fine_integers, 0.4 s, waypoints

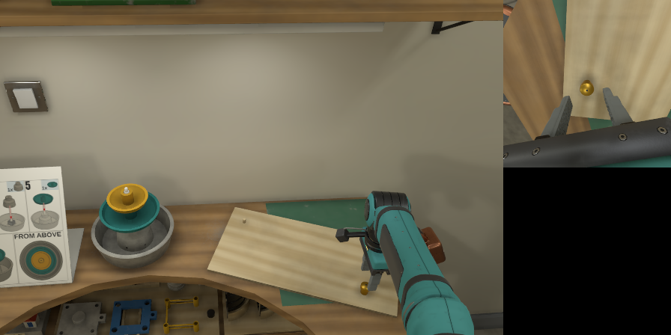R 482 101 74, 0 0 -100, 92 38 0, 50. Camera -332 165 1034, 74 22 -64, 31 -95 3
48212,10060,7373,17430,26112,-40,5004

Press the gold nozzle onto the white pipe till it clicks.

48194,10216,2985,17427,26121,-22,5004
